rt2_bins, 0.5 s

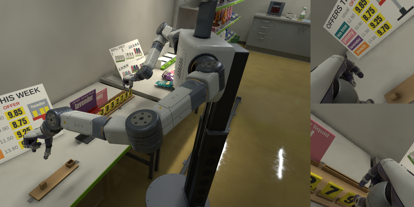R 363 -455 111, 18 -16 -97, 73 -64 24, 8, tips 15 30 124, 15 64 125, 7 43 74, -10 41 65, -21 39 59. L 705 250 192, 17 20 -97, -82 57 -2, 32, tips 15 -14 124, 15 -79 125, 6 -43 74, -10 -40 66, -21 -39 60. Base. Camera 382 920 831, -14 -84 -52, -99 12 8

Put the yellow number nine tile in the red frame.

0 128 121 101 126 127 128 233 128 128 128 128 128 128 128 128 128 128 128 128 128 128 128 128 128 128 128 128 128 170 128 128 128 128 128 128 128 128 128 128 128 128 128 128 128 128 128 128
